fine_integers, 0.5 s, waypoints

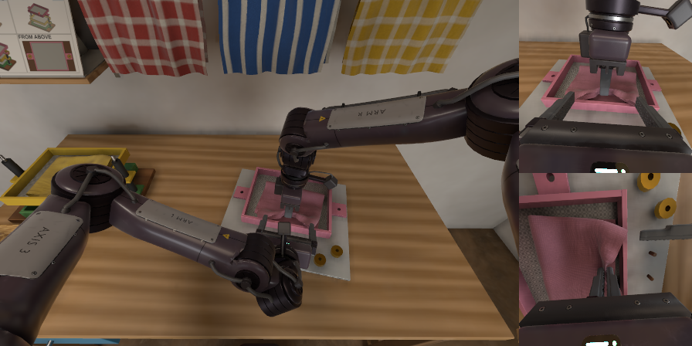R 495 -84 44, -10 2 -99, -97 21 11, 4. L 439 -74 71, 88 -19 -43, -21 -98 0, 110. Base. Head 0 47. Camera 136 -1 595, 68 0 -73, 0 -100 0
49514,-8378,4358,19261,-23933,-1277,420,43854,-7391,7105,25542,-2786,16070,10997,0,0,0,-7,8198

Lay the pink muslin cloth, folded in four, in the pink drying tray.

49523,-8365,4366,19424,-24133,-783,653,42903,-6483,8153,25762,-2793,15879,8697,-11,26,0,-5,8202
